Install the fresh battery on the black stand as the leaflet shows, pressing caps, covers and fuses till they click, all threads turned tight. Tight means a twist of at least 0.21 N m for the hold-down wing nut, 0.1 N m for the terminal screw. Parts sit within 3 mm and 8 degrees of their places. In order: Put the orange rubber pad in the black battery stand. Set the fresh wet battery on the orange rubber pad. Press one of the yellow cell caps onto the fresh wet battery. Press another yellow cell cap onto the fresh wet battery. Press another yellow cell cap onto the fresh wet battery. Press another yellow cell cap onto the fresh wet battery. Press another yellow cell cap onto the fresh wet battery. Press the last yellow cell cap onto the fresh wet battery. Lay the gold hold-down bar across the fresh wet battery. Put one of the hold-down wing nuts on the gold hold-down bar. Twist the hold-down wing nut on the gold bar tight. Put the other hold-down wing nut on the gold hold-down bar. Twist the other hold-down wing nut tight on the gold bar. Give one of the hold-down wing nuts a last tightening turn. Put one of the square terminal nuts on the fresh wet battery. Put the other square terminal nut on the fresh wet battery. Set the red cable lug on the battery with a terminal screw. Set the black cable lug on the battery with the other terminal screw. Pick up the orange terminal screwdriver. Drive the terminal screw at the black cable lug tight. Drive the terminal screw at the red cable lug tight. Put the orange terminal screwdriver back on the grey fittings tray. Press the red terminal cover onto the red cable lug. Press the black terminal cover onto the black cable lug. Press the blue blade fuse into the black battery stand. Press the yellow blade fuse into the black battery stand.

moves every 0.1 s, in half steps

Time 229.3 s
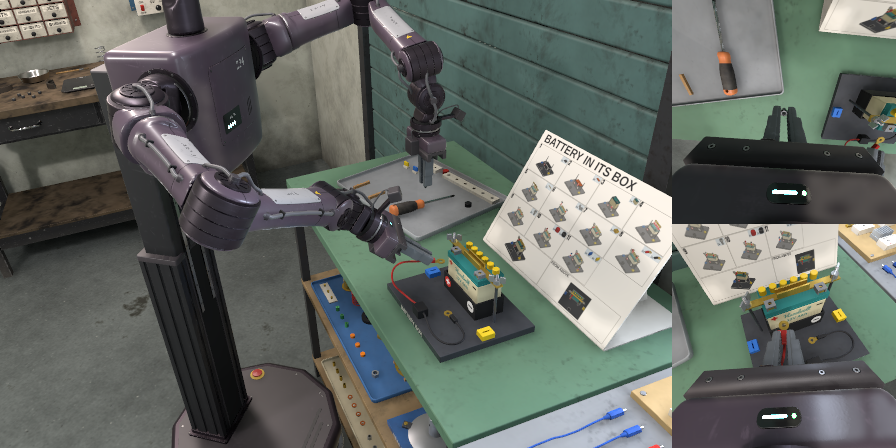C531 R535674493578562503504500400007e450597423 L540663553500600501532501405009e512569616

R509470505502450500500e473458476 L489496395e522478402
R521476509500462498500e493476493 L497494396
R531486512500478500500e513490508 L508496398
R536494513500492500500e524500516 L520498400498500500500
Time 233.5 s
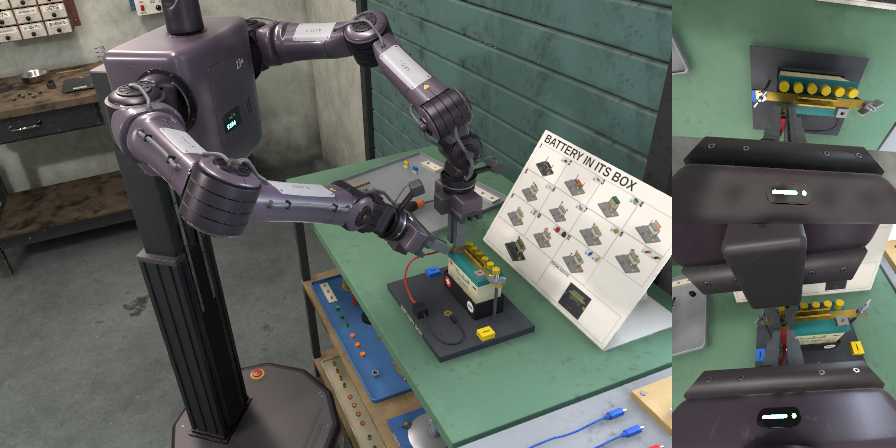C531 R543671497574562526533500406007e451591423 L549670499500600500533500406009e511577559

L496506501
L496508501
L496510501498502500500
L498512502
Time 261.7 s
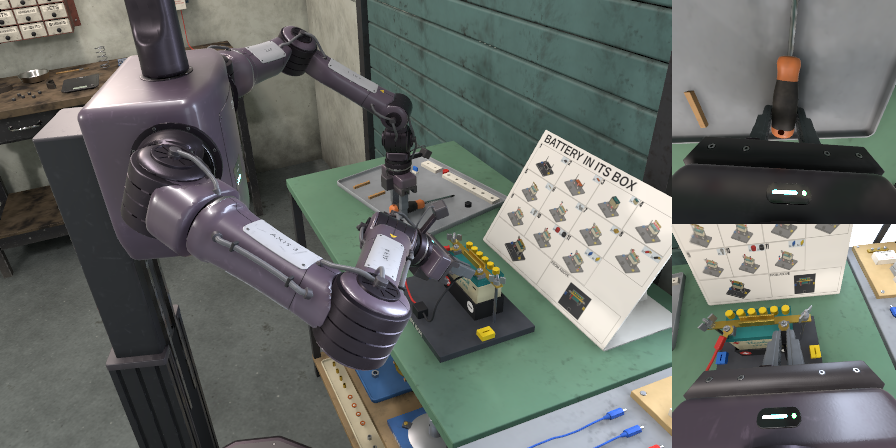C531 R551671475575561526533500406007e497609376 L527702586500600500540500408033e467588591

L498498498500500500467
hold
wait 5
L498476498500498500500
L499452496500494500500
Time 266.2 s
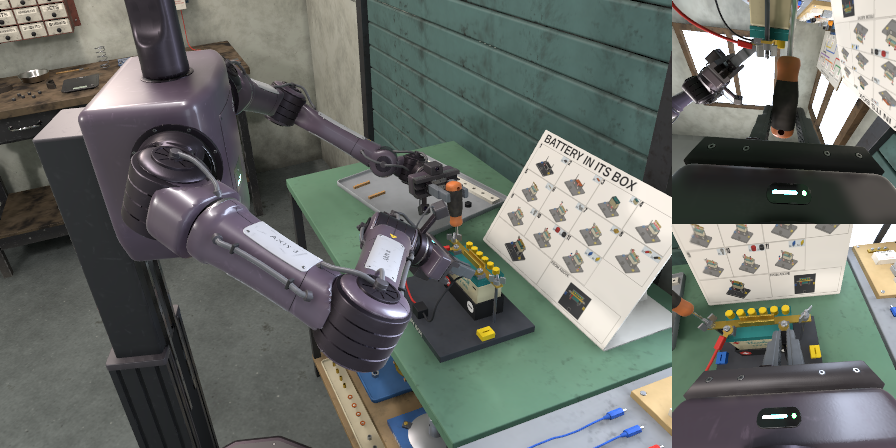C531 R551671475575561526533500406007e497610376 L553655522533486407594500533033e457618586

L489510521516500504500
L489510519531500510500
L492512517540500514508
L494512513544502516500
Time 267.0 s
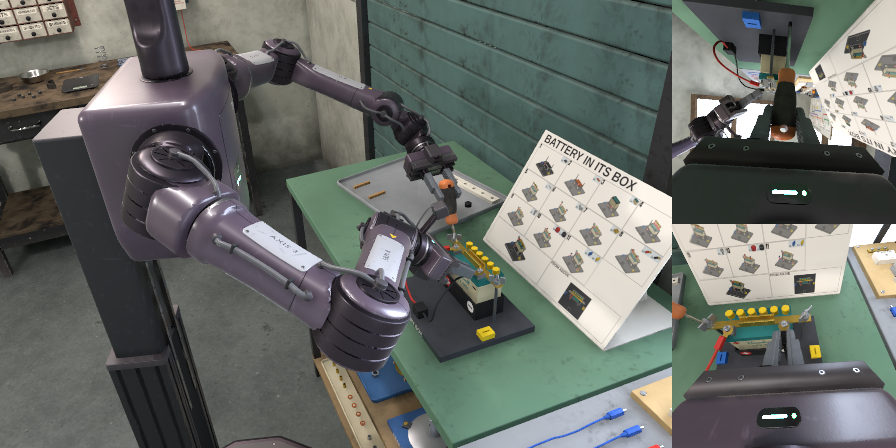C531 R551671475575561526533500406007e497610376 L551660529530544415594500533032e457595595

L492510511544500514500
L492510513546500517500
L492510513546500517500e534464487
L494510513544500516500
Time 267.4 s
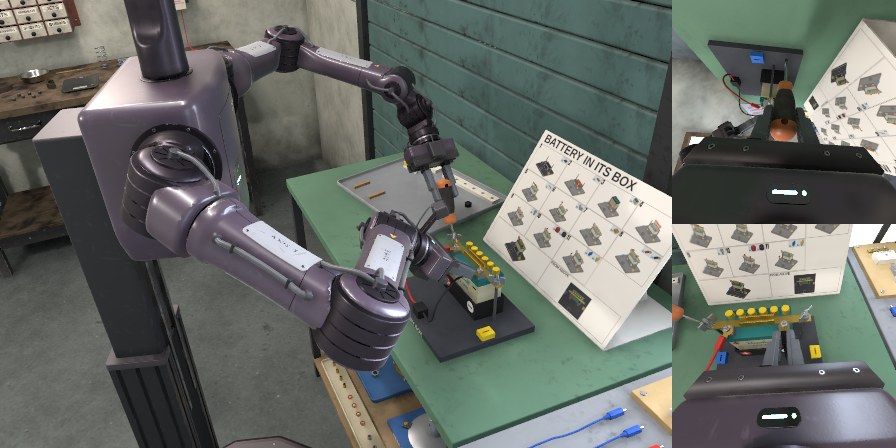C531 R551671475575561526533500406007e497610376 L549662532523573435594500533032e461587594

L494510515542500514500
L492508513536502513500
L493504507523500509500
L496500501510500503500
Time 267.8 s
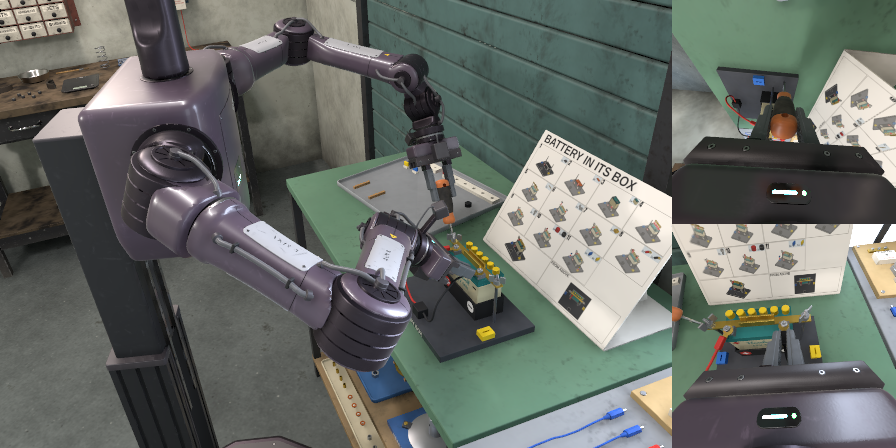C531 R551671475575561526533500406007e497610376 L549663534516587453594500533032e467583590

hold
L498498498
L498498498500500500490
hold
L498494498
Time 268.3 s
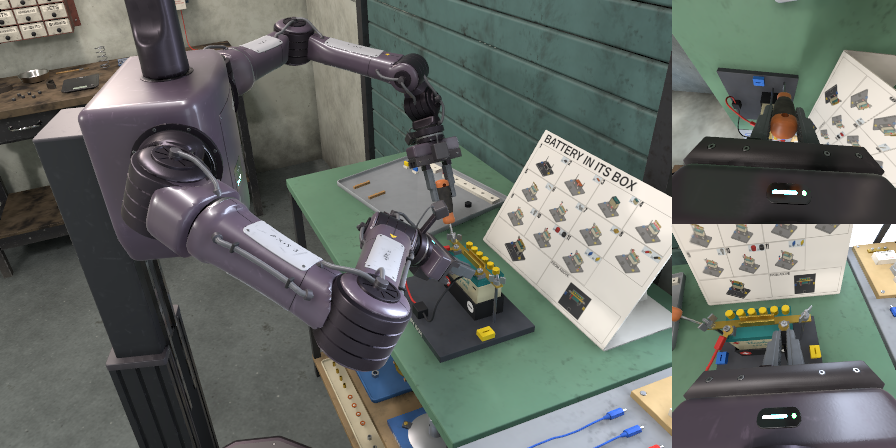C531 R551671475575561526533500406007e497610376 L549663534516587453594500533032e467583590

L499476494502500500500
L501450490506500503500
L504422486508500503500
L505402482510500503500
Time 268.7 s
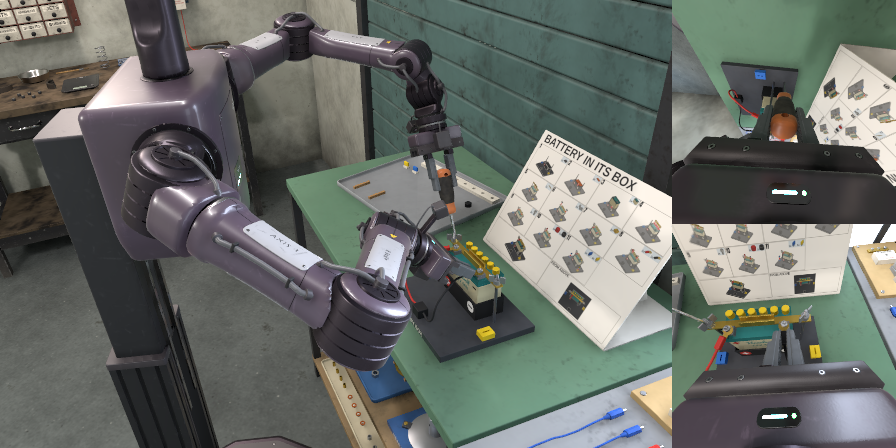C531 R551671475575561526533500406007e497610376 L549654533515589456594500533031e469579589

L503394482512500504500e526446475
L503394478514498504500
L506408471513488506500e531442464
L508428457513474506500e532436456
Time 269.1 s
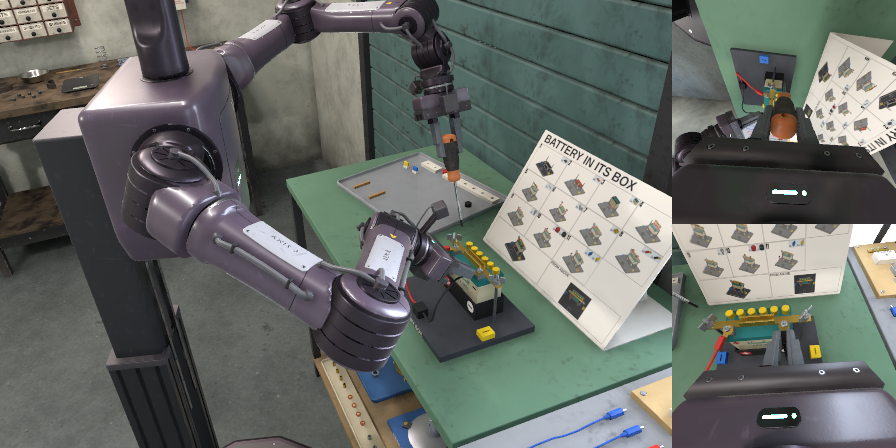C531 R551671475575561526533500406007e497610376 L551632528513593465593500537031e473567584

L512458433515450508500e542442443
L513484409516428512500e556444421
L515496397516416514500e566440394
L515494395514412516500e563438370
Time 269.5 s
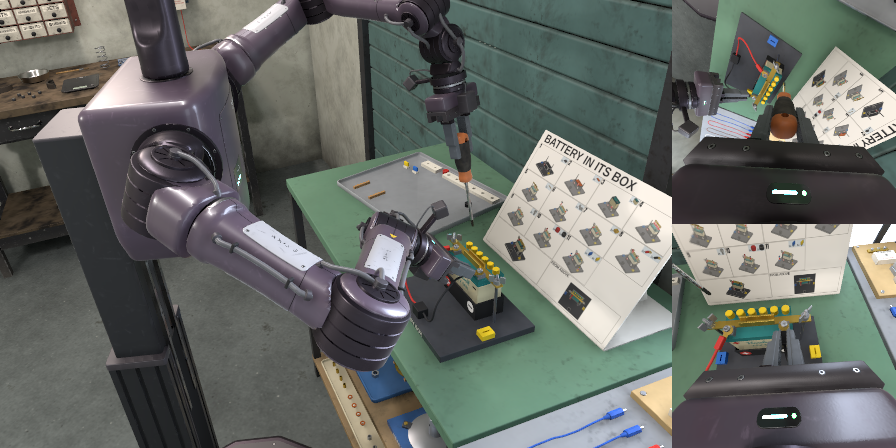C531 R551671475575561526533500405007e497610376 L554626511517597485565500576031e484554568

L511494396510412518500e551444354
L509494396505414519500e544466345
L509494396503416519500e536490346
L508496402501420518500e529512353
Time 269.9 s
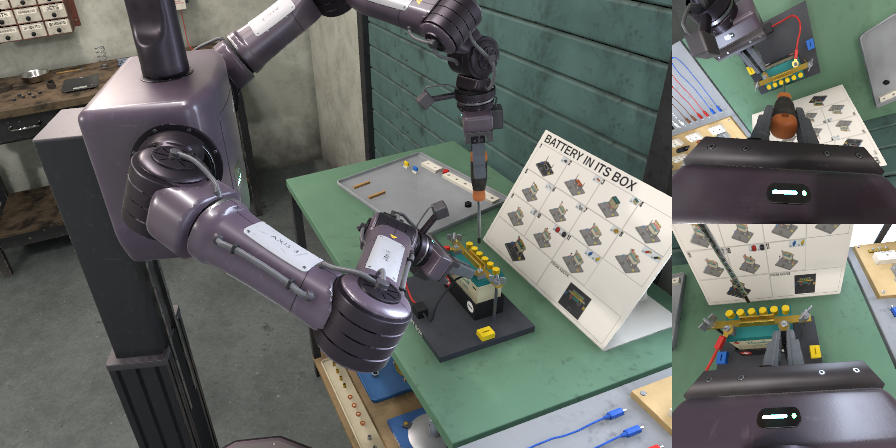C531 R551671475574561526533500406007e497610376 L557625488507600499505500600031e494545536

L504502426498440512500e521526394
L500510456497464508500e513528435
L496508483497484504500
hold
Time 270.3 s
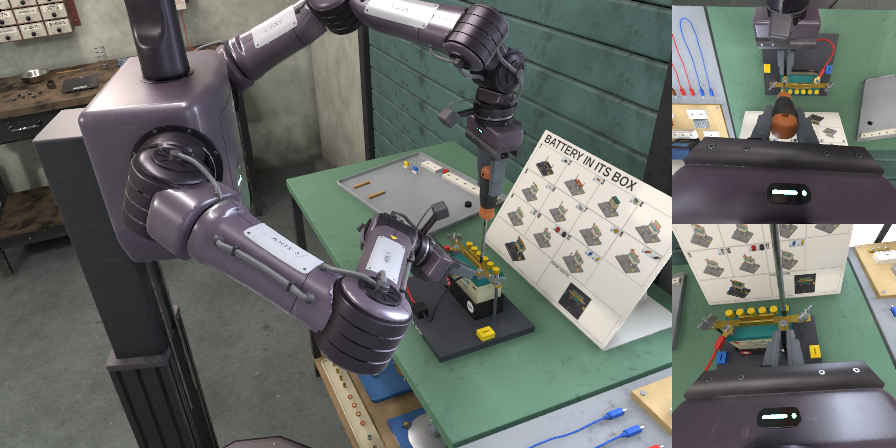C531 R551671475574561526533500406007e497610376 L558627476500600500474500597031e496549520

hold
L496500501500500500500
hold
hold
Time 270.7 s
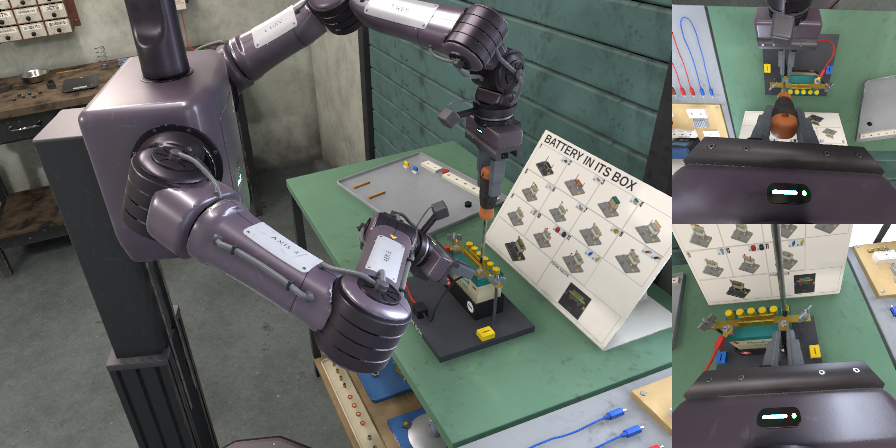C531 R551671475574561526533500406007e497610376 L558627476500600500473500596031e496549520

L495510505
L495520507
L495520505
L497514504
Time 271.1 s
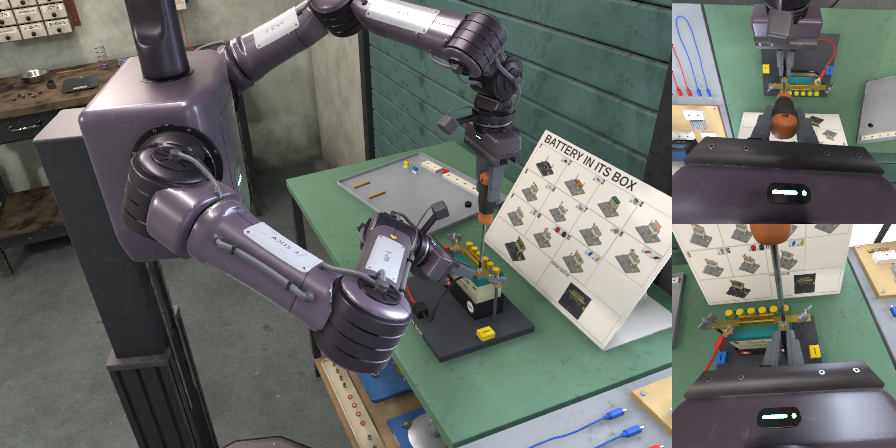C531 R551671475574561526533500406007e497610376 L558630477500600500473500596031e497551521

L498510502
L496508501500506500500
L496506497500544500500
L497506495500588500500
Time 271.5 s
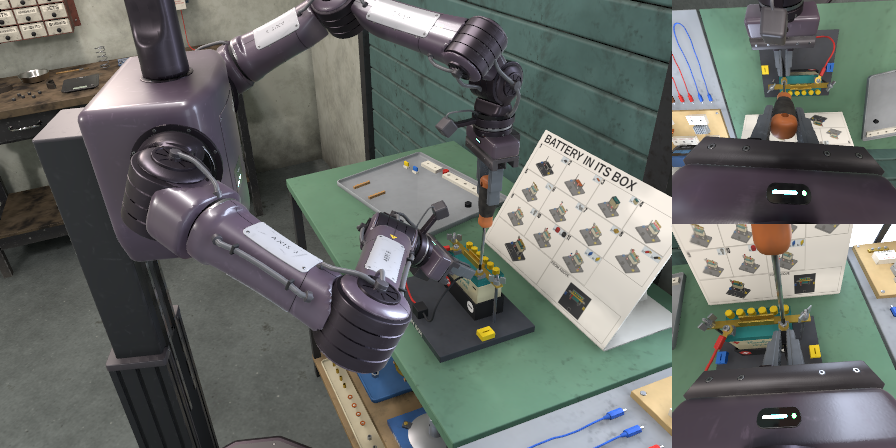C531 R551671475574561526533500406007e497610376 L558631476500600500486500599031e497551521

L497506495498606500500e490482486
L494504497498610500500
L494504497498610500500
L494504497500610500500
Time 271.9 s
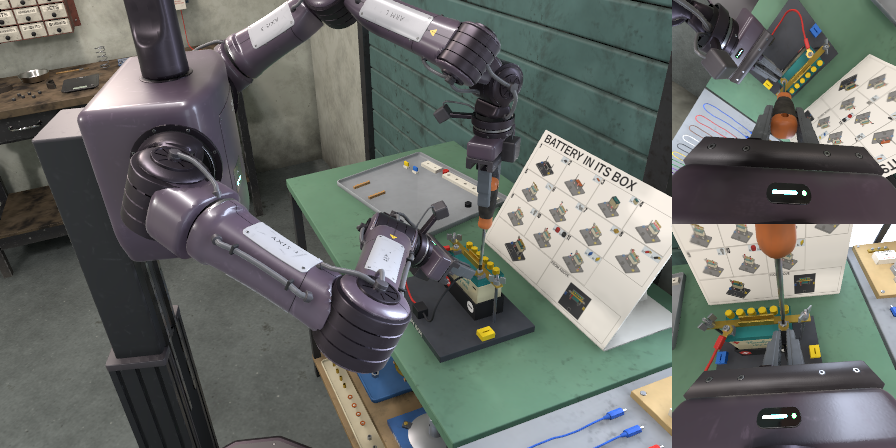C531 R551671475574561526533500406007e497610376 L558632476500600500562500578031e495546519

L492504497500610500500e497496492
L492504499500610500500e500500498
L492504501498610500500e500500500
L492504503498610500500e500500502
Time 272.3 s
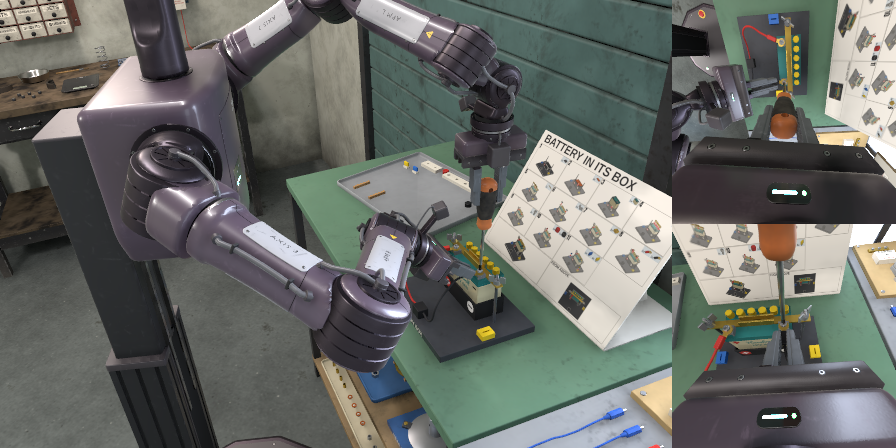C531 R551671475574561526533500406007e497610376 L557632475500600500600500508031e493544518

L492504503498610500500e502502502
L493504503500610500500e502502502
L493504505500610500500e504506503
L493504505498610500500
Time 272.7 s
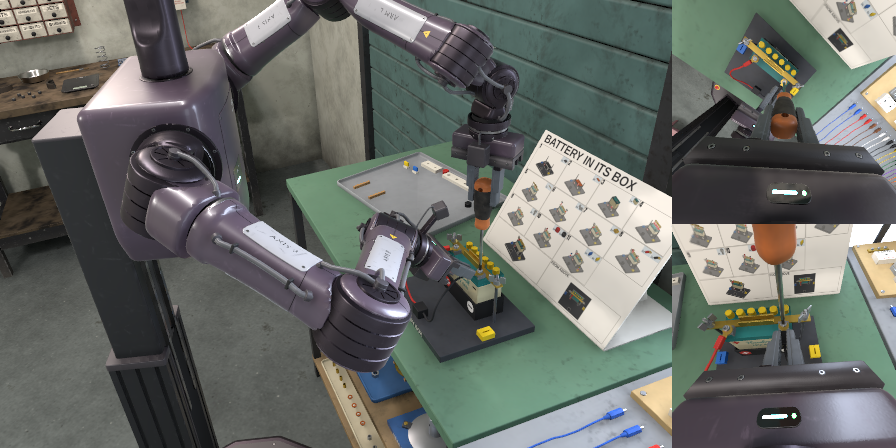C531 R551671475574561526533500406007e497610376 L556632475499600500574501432031e493543519

L495504507498610500500e499500504
L495504507498610498500e503504505
L497504506500610498500e504506503
L499504506500610500500e504506501
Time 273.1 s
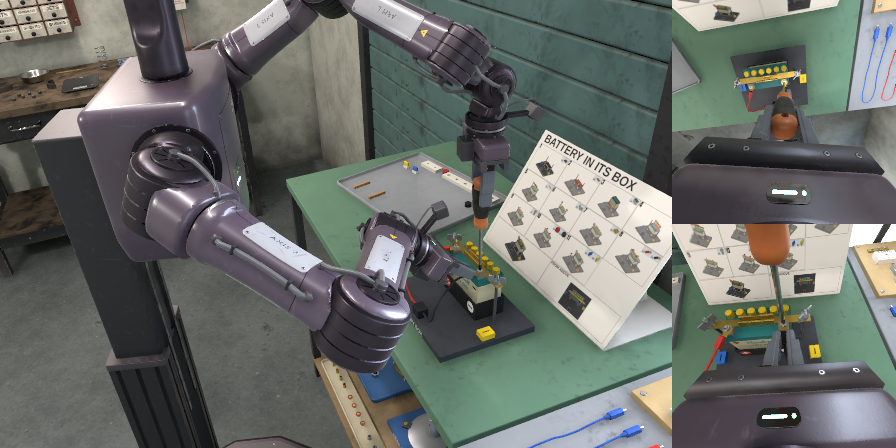C531 R551671475574562526533500406007e497610376 L555632476500600500500500400031e492542520

L501504506498610500500e506506503
L501504506498610500500e504506503
L501504504498610498500e504506501
L501504504498610498500e504508503
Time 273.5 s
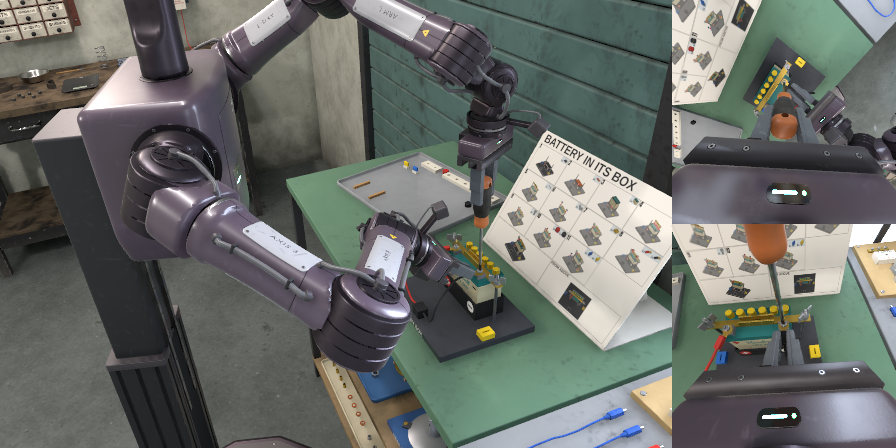C531 R551671475574561526533500406007e497610376 L556632477499600501427500432031e492542520

L501504504498610500500e506510501
L504504503498610500500e508512501
L504504501498610500500e506510499
L502504500498610500500e507510497
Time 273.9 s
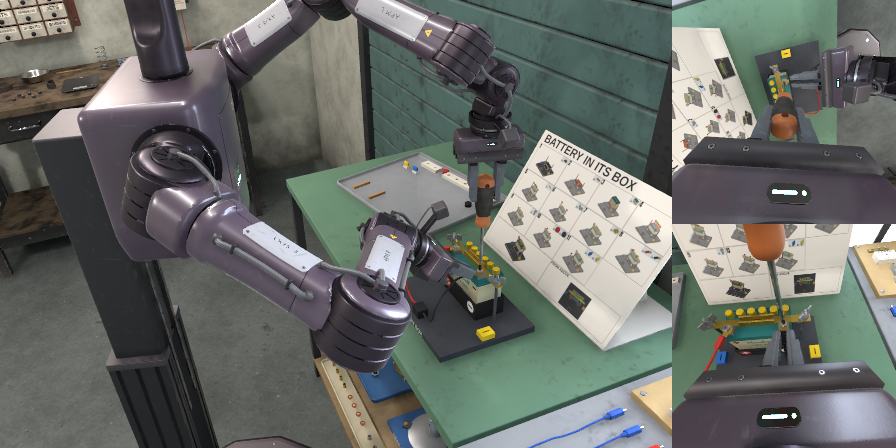C531 R551671475574562526533500406007e497610376 L557632478499600501400499507031e493543519

L502504498498610500500
L500504498498602500500
L498504498498564498500
L498504500498524500500
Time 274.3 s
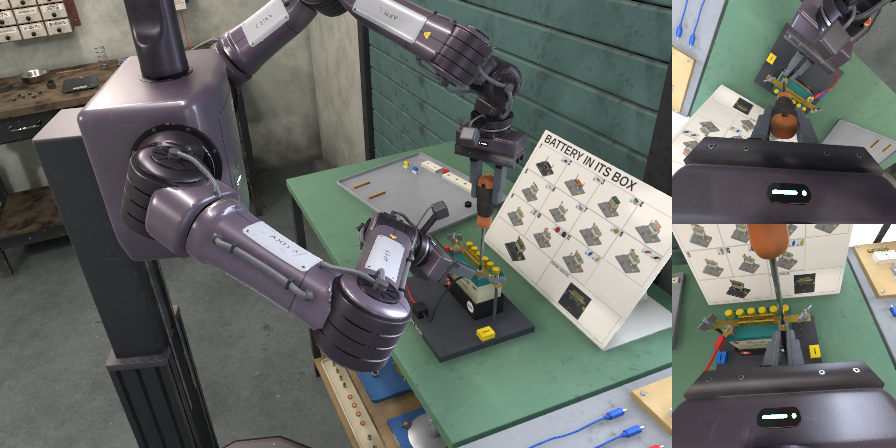C531 R551671475574561526533500406007e497610376 L558632477500600501427500568031e491541518

hold
hold
L496496499
L496490501498498498500
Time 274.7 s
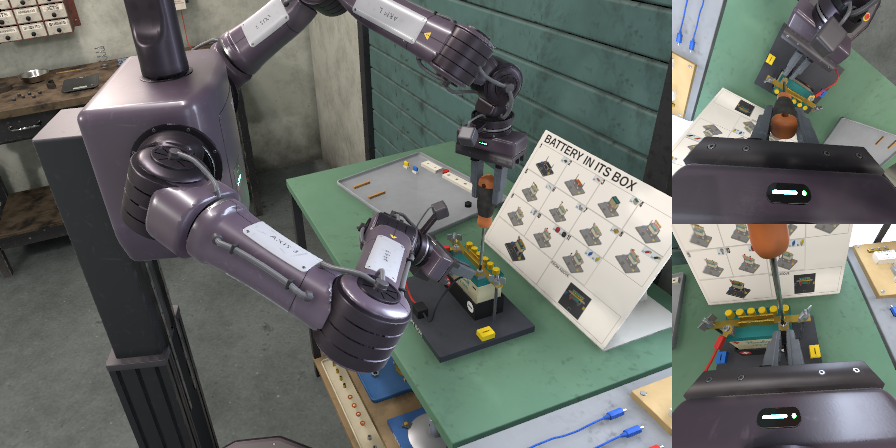C531 R551671475574562526533500406007e497610376 L558632477500600500428499570031e491541517

L496488501498482500500e507510505
L495492503500458500500
L493498505500430500500
L493498503500408500500
